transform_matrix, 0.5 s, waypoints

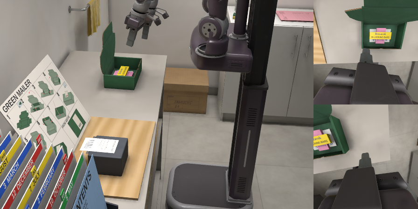R 392 -203 146, 15 0 -99, 0 -100 0, 0. L 413 99 220, 27 -1 -96, -17 -99 -4, 0. Base. Camera 98 1845 881, 10 -87 -48, -99 -12 2
right matrix: 0.989 0.002 0.148 0.392 0.001 -1.000 0.005 -0.203 0.148 -0.004 -0.989 0.146; gripper: 0.000
left matrix: 0.948 -0.167 0.271 0.413 -0.171 -0.985 -0.010 0.099 0.269 -0.037 -0.962 0.220; gripper: 0.000
base: 0.000 0.000 0.000

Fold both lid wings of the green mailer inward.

right matrix: 0.989 0.002 0.149 0.392 0.001 -1.000 0.005 -0.203 0.149 -0.005 -0.989 0.146
left matrix: 0.944 -0.001 0.330 0.409 -0.001 -1.000 -0.001 0.111 0.330 0.001 -0.944 0.235
